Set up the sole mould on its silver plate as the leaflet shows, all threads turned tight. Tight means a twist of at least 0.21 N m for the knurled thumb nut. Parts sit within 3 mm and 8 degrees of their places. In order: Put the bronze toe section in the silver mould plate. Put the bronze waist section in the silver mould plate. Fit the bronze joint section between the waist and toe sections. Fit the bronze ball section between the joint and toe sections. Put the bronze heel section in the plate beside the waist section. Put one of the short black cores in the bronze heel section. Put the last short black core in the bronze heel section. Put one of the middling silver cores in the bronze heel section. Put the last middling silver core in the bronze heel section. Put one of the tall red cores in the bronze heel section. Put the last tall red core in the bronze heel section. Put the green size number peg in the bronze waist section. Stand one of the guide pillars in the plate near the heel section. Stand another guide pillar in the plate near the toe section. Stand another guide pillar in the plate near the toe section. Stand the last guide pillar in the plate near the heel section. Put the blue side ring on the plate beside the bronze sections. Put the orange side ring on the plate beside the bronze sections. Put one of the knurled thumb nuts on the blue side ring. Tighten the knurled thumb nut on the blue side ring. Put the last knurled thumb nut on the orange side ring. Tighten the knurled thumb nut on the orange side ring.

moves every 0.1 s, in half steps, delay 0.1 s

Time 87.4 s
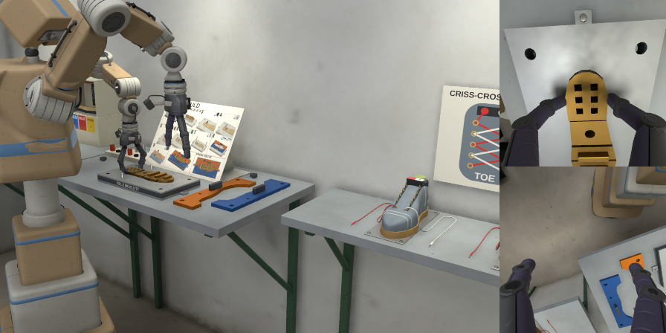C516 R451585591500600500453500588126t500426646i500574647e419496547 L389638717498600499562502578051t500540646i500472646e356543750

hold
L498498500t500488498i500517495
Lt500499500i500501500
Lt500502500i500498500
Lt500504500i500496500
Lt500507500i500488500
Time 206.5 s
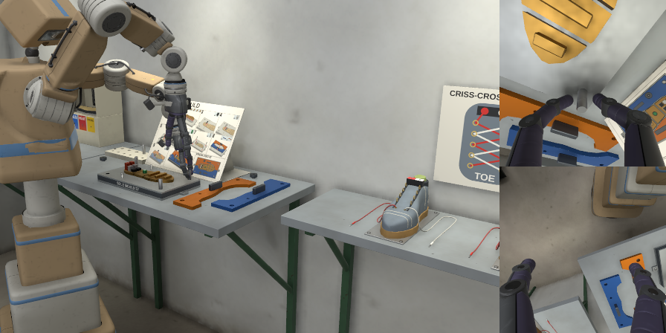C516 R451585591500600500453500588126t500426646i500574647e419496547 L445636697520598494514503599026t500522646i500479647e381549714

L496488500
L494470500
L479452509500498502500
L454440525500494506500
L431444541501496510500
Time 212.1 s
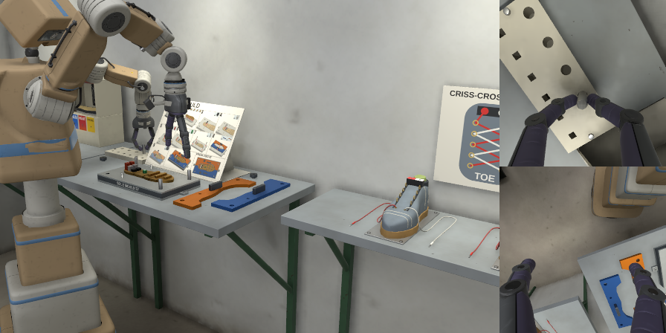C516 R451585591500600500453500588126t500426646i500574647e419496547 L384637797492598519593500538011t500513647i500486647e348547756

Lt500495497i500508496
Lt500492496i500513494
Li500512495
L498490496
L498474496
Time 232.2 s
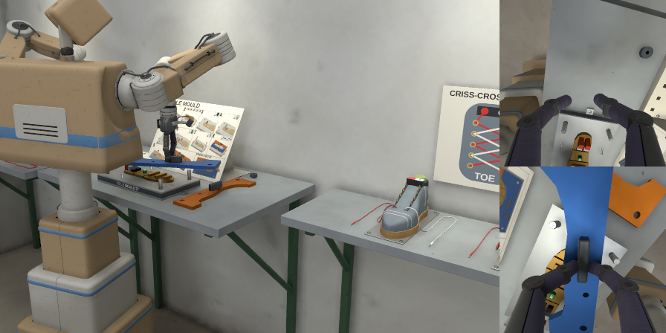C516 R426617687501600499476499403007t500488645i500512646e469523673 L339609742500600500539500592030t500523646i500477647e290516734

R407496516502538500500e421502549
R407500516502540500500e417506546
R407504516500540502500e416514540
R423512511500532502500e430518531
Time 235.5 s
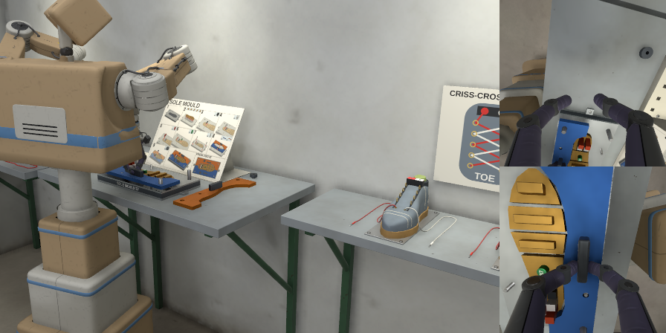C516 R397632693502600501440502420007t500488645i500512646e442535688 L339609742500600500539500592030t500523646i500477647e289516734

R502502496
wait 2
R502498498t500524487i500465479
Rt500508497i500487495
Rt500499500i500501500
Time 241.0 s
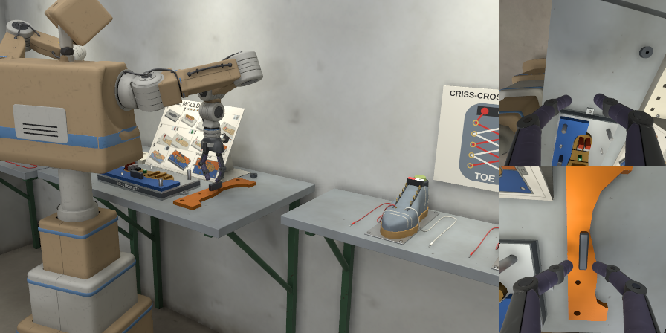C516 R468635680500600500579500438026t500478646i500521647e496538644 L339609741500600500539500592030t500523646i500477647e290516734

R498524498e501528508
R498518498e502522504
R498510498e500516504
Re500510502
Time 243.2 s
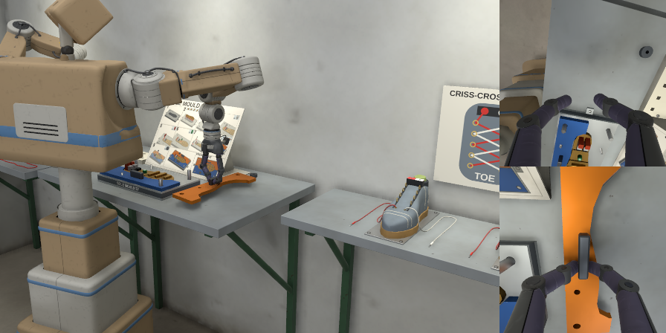C516 R468631681499600500575501433007t500489645i500512646e497538643 L339609741500600500539500592030t500523646i500477647e290516734

R467430520498536498500
R460450527498538500500e474466538
R456460529500538500500e467460542
R452466529500538500500e465464544
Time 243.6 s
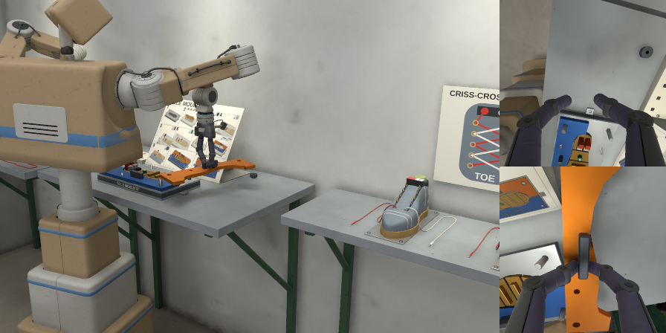C516 R461621685500600500557500418007t500489645i500512646e494532647 L339609742500600500539500592030t500523646i500477647e290516734

R448468530500538500500e465474546
R444472532500538500500e461482551
R444476532500540500500e461486549
R444478534500540500500e459488549
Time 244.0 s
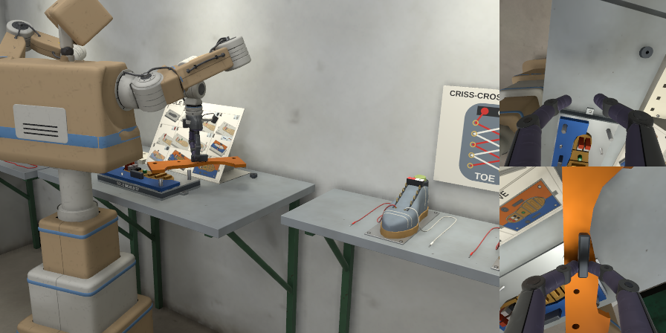C516 R449616693500600500529500404007t500488645i500512646e485525659 L339609742500600500539500592030t500523646i500477647e290516734

R444480534500538500500e459492547
R444482534500538500500e457494545
R442484536500540500500e453496545
R444486536500538502500e451490539
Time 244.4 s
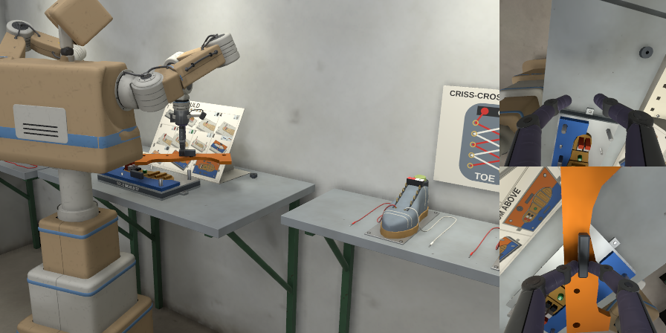C516 R439614699500600500505500400007t500488645i500512646e478524666 L339609742500600500539500592030t500523646i500477647e289516734

R444486536500538502500e444482538
R448488536502538500500e446488536
R448492536502540500500e448500536
R452498533502538500500e452510533
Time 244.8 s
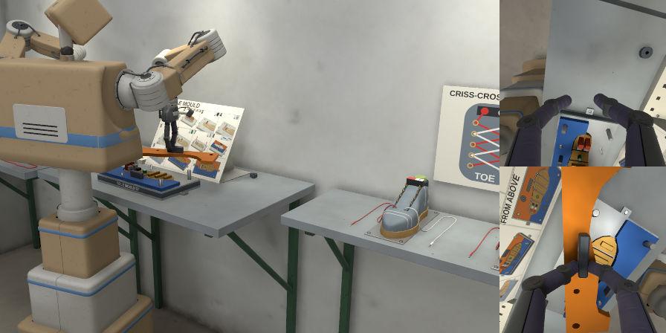C516 R428613707500600500476500403007t500488645i500512646e467522674 L339609742500600500539500592030t500523646i500477647e290516734

R454500535500538500500e452512531
R458508535500538500500e454518531
R462518535502540500500e456526531
R472526528502532500500e464530526
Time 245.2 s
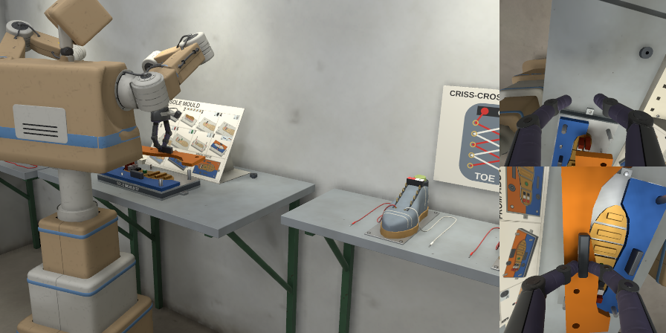C516 R418615715500600499450500413007t500488645i500512646e456525681 L339609742500600500539500592030t500523646i500477647e289516734

R483534515502520502500e477532520
R494528504e491524511
R500514498500502500500e496516506
R502496498e498504502
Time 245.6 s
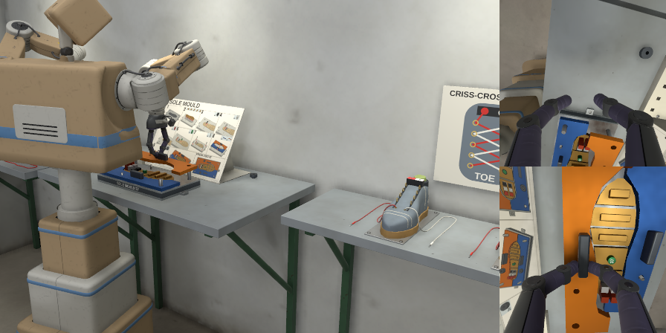C516 R415622719500600500439500421007t500489645i500512646e451531685 L339609742500600500539500592030t500523646i500477647e289516734

Re498498500
hold
hold
hold
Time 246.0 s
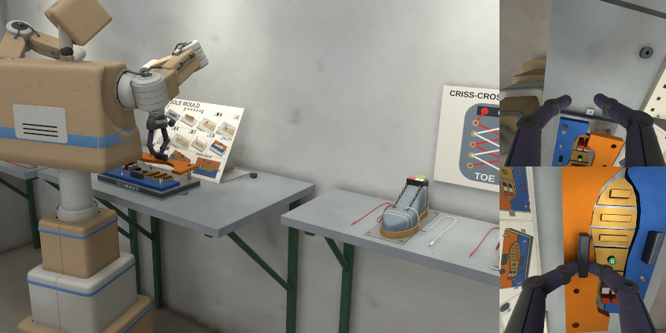C516 R415622719500600500439500420007t500489645i500512646e451531685 L339609742500600500539500592030t500523646i500477647e289516734

R502494496
R504494496
hold
hold
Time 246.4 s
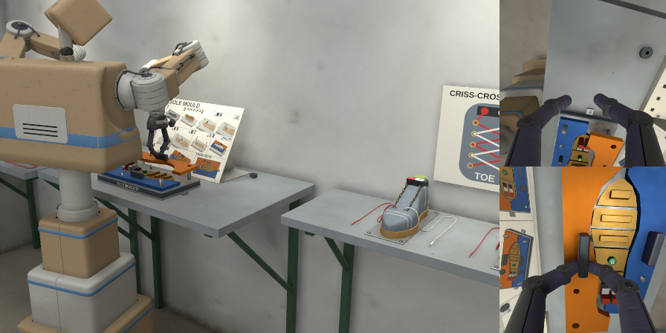C516 R415622719500600500439500420007t500489645i500512646e452531685 L339609742500600500539500592030t500523646i500477647e289516734

hold
R502490498492502505500
R502486500487502509500
hold
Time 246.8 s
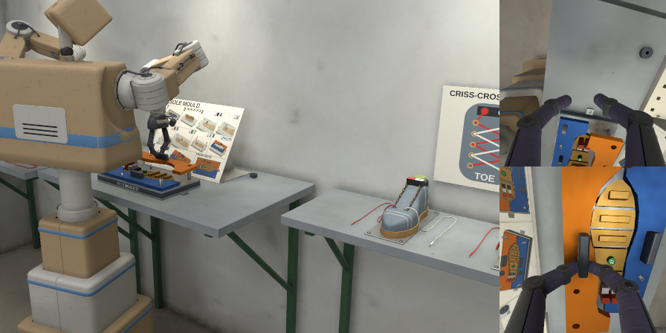C516 R415622719498600496439496421007t500488645i500512646e452531685 L339609742500600500539500592030t500523646i500477647e289516734

R500492498496500502500
hold
R500492496
hold
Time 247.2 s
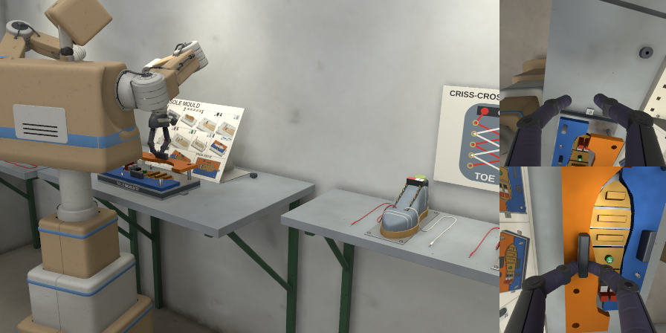C516 R415621719496600493439492421007t500488645i500512646e451532685 L339609742500600500539500592030t500523646i500477647e289516734

R500498496
R500502496500502500500
R502506496
R502506496
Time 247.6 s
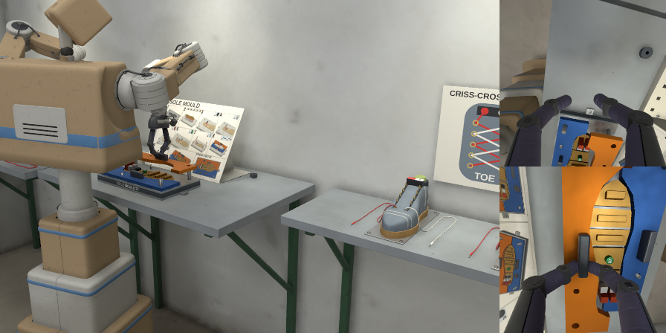C516 R415623719496600493438492422007t500488645i500512646e451533685 L339609742500600500539500592030t500523646i500477647e289516734

R502504496
R500500496
R500498496
hold
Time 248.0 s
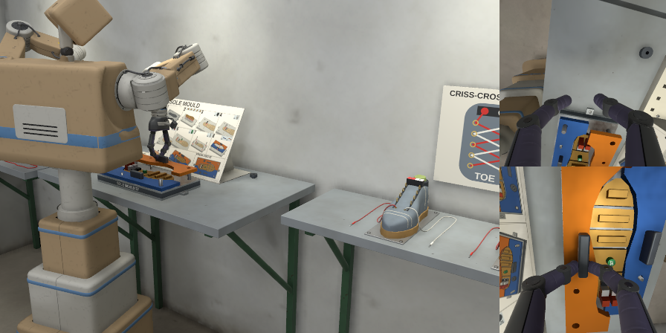C516 R415624719496600493438492422007t500488645i500512646e451534686 L339609742500600500539500592030t500523646i500477647e289516734

hold
hold
R502502498
R502512498
R500516496
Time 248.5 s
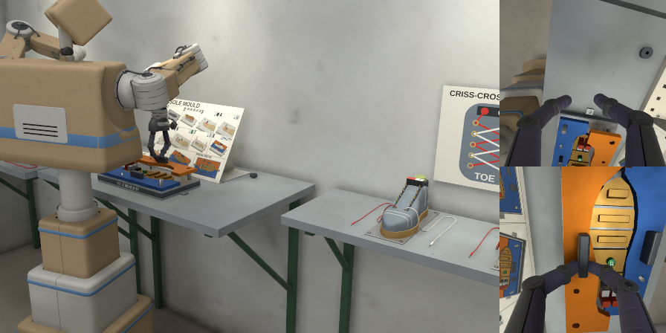C516 R415625719496600493438492422007t500488645i500512646e451534686 L339609742500600500539500592030t500523646i500477647e289516734

R500514498
R500514498
R502512496
R502508496
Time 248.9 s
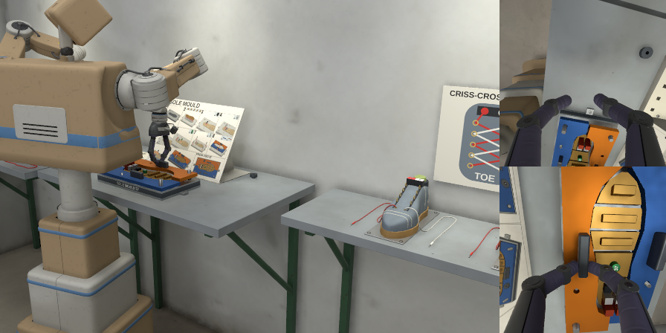C516 R415630719496600493438492422007t500488645i500512646e451537687 L339609742500600500539500592030t500523646i500477647e289516734

R502504498
R500500498
hold
hold
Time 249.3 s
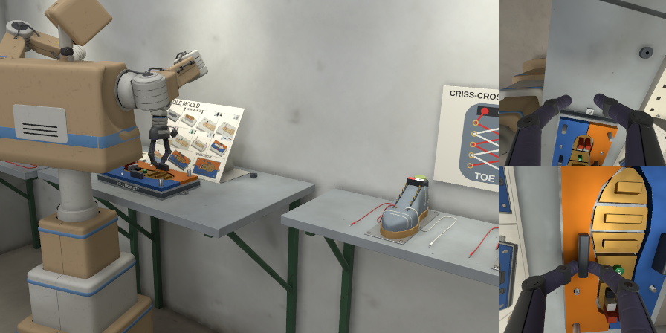C516 R415632719496600493438492422007t500488645i500512646e451539687 L339609742500600500539500592030t500523646i500477647e289516734

hold
R502498496t500515493i500474487 L503506514500492498500t500506500i500495500
Rt500499500i500499500 L502516536498484494500
R502496496t500498500i500502500 L504530562497476492500e501532516
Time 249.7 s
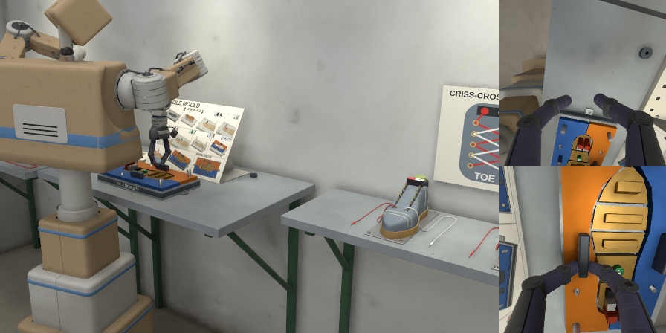C516 R415633719496600493438492422008t500488645i500512646e451539687 L339610744501600500536500593034t500526646i500475647e289518735

R502494496t500496500i500504500 L505540578497468490500e503538518
R504484494t500491500i500510499 L508546586499466488500i500499500e507544520
R511470491t500490500i500511499 L508546590501464486500e505550520
R531458478502500498500t500493501i500507500 L506548590501464486500e509562521
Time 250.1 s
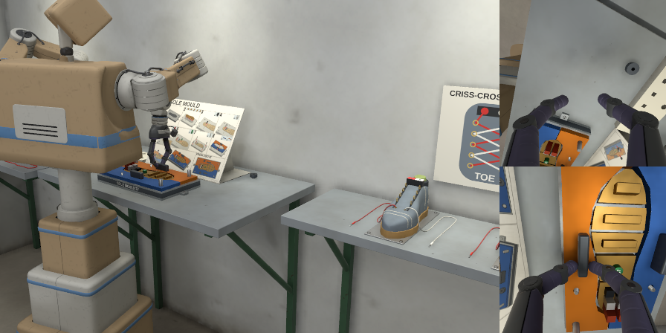C516 R415631718496600493438492422017t500483645i500516647e451538687 L340618758507600498517501599041t500529646i500472647e290525738

R552450464504500498500t500498501 L506552588501462488500e515570521
R565450456504500498500 L508552584503464488500e523562516
R573452451502500498500e567458449 L509550576505468490500
R577452449502500498500 L506544556505478492500
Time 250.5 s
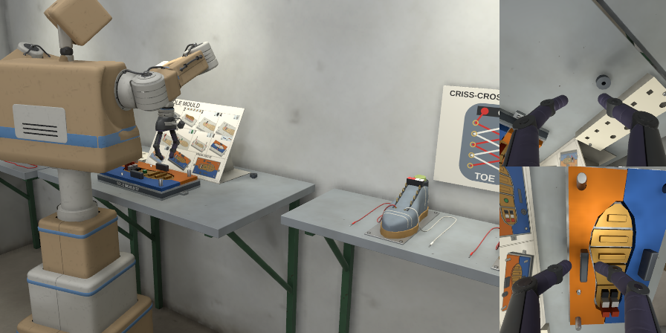C516 R427621712498600496438496422030t500477646i500524646e466529678 L341631779517598501488501599041t500529646i500472647e294540742

R577454447504500498500 L504536532504486494500
R575456449504500498500e558466434 L503520512
R569460453e544462435
R557468460502500498500e530470446 L500498498
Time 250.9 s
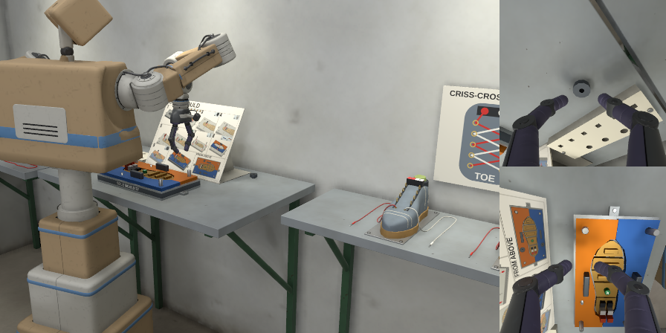C516 R441613703499600499438499422030t500477646i500524646e476523667 L342637786520598503479501598041t500529646i500472647e296544743

R540478471
R521486485
hold
hold
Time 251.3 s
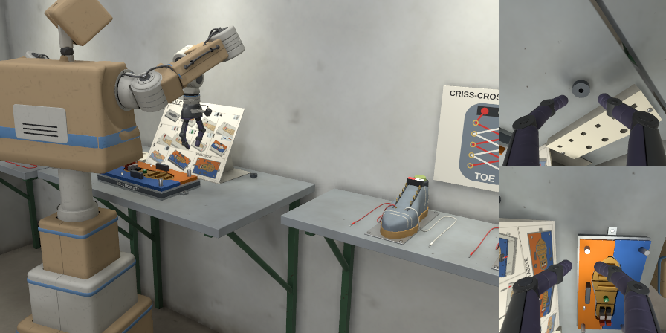C516 R450608697500600501438500422030t500477646i500524646e482519658 L342637786520598504479500598041t500529646i500472647e296544743

hold
hold
hold
L502496496
R498498498 L502494494
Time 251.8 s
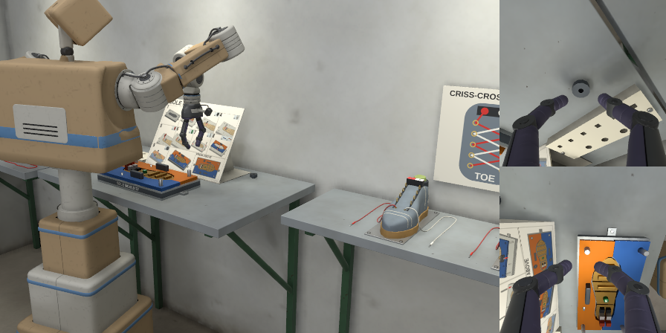C516 R450608697500600500438500422030t500477646i500524646e482519658 L342638786520598504479500598041t500529646i500472647e296544743

hold
hold
hold
L500510496
L500522496
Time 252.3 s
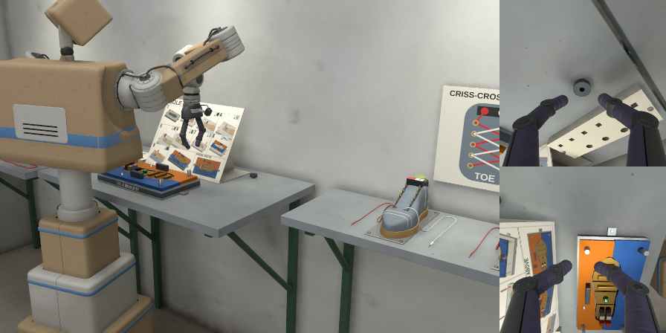C516 R450608698500600500438500422030t500477646i500524646e482519658 L342637786520598504479500598041t500529646i500472647e296545743

L498526496
L498524496
L498518496
L500510496
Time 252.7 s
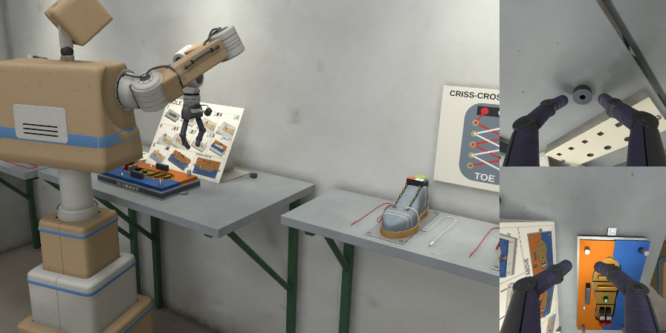C516 R450608698500600500438500422030t500477646i500524646e482519658 L342643785520598504479500598041t500529646i500472647e297548743

L500502498
hold
hold
Lt500495500i500505500
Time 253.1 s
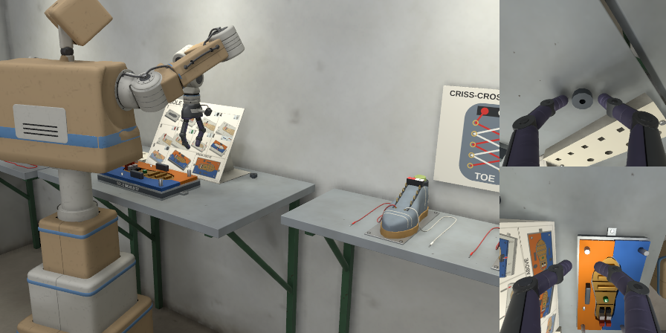C516 R450608698500600500438500422030t500477646i500524646e482519658 L342644786520598504479500598041t500529646i500472647e297549743

hold
Lt500495500i500505500
Lt500495500i500505500
Lt500495500i500505500
Lt500495500i500505500
